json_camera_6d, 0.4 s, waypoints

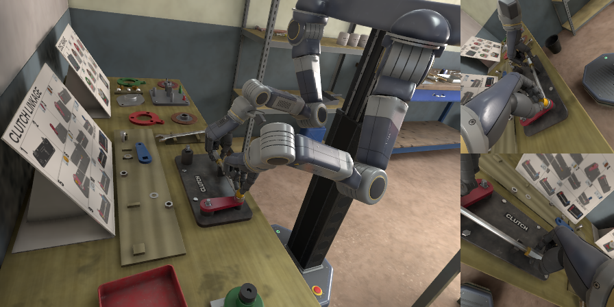R -43 11 912, -10 84 53, -93 11 -34, 4, tips 15 32 124, 16 59 125, 6 44 70, -10 40 62, -21 40 57. L 30 89 744, -17 83 54, 34 56 -75, 3, tips 15 -38 124, 24 -56 125, 6 -56 125, -10 -40 66, -22 -40 59. Base. Camera 527, 15 -85 -51
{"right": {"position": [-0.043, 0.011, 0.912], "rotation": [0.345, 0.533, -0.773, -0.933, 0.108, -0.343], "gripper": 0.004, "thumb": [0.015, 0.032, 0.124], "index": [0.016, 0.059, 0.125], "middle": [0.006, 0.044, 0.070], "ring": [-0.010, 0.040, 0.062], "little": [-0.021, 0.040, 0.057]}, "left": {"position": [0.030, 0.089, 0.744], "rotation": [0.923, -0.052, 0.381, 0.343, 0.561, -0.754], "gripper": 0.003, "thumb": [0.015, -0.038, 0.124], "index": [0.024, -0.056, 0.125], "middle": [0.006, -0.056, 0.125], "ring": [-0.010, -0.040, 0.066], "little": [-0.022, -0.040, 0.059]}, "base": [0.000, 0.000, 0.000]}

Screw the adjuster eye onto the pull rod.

{"right": {"position": [-0.043, 0.012, 0.913], "rotation": [0.345, 0.532, -0.774, -0.903, -0.036, -0.427], "gripper": 0.000, "thumb": [0.021, 0.074, 0.102], "index": [0.025, 0.020, 0.100], "middle": [0.006, 0.044, 0.066], "ring": [-0.010, 0.040, 0.058], "little": [-0.021, 0.040, 0.054]}, "left": {"position": [0.029, 0.099, 0.749], "rotation": [0.925, -0.066, 0.374, 0.346, 0.551, -0.759], "gripper": 0.011, "thumb": [0.015, -0.038, 0.124], "index": [0.023, -0.055, 0.126], "middle": [0.007, -0.069, 0.131], "ring": [-0.010, -0.040, 0.066], "little": [-0.021, -0.040, 0.059]}, "base": [0.000, 0.000, 0.000]}
